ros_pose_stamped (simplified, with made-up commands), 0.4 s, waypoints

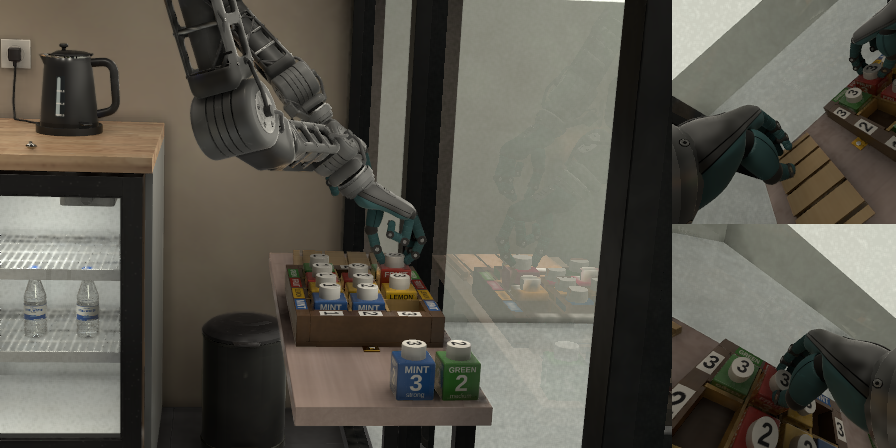R 416 28 102, 8 0 -100, 100 -5 8, 27, tips 14 26 124, 24 67 126, 6 69 125, -11 43 56. L 355 290 165, 0 0 -100, -98 18 0, 20, tips 15 -29 124, 24 -64 125, 6 -64 125, -10 -40 66. Base. Camera 116 -1829 582, 10 97 -22, 99 -10 4
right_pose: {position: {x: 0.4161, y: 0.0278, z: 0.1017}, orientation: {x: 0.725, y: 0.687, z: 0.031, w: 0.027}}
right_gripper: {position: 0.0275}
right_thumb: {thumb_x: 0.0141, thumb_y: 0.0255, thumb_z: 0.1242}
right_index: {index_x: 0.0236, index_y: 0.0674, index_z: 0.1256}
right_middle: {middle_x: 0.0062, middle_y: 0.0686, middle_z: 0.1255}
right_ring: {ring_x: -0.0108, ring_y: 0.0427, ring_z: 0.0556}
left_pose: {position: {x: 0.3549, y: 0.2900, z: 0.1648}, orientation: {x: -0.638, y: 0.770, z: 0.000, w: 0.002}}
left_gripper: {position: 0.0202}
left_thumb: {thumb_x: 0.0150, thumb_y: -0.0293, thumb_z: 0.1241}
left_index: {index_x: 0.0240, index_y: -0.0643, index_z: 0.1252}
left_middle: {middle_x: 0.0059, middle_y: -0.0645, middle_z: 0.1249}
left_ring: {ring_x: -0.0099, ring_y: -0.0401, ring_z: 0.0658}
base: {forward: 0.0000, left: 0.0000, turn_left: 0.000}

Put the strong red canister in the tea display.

right_pose: {position: {x: 0.4162, y: 0.0278, z: 0.0806}, orientation: {x: 0.723, y: 0.690, z: 0.030, w: 0.027}}
right_gripper: {position: 0.0131}
right_thumb: {thumb_x: 0.0146, thumb_y: 0.0316, thumb_z: 0.1232}
right_index: {index_x: 0.0236, index_y: 0.0639, index_z: 0.1251}
right_middle: {middle_x: 0.0062, middle_y: 0.0651, middle_z: 0.1250}
right_ring: {ring_x: -0.0108, ring_y: 0.0427, ring_z: 0.0555}
left_pose: {position: {x: 0.3550, y: 0.2899, z: 0.1650}, orientation: {x: -0.637, y: 0.771, z: 0.001, w: 0.000}}
left_gripper: {position: 0.0205}
left_thumb: {thumb_x: 0.0150, thumb_y: -0.0294, thumb_z: 0.1241}
left_middle: {middle_x: 0.0044, middle_y: -0.0642, middle_z: 0.1249}
left_ring: {ring_x: -0.0099, ring_y: -0.0401, ring_z: 0.0659}
base: {forward: 0.0000, left: 0.0005, turn_left: 0.000}
